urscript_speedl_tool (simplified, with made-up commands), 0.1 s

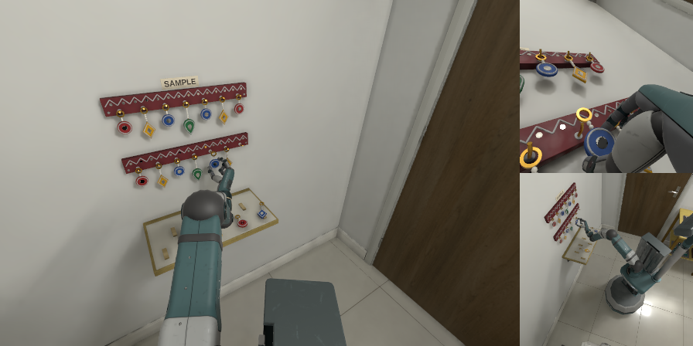R -186 479 846, -61 -25 75, 73 -55 41, 24, tips 16 19 124, 16 72 125, 6 45 63. Base. Head -86 32. Camera 1511, 0 53 85, 100 0 0

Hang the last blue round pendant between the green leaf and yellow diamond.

speedl(in_tool([-0.024, -0.011, 0.049, 0.00, 0.00, 0.00]), a=5)
rq_move(231)
set_thumb([0.000, 0.000, 0.000])
set_index([0.000, 0.000, 0.000])
set_middle([0.000, 0.000, 0.000])
set_base([0.000, 0.000, 0.00])
set_head([0.00, 0.00])
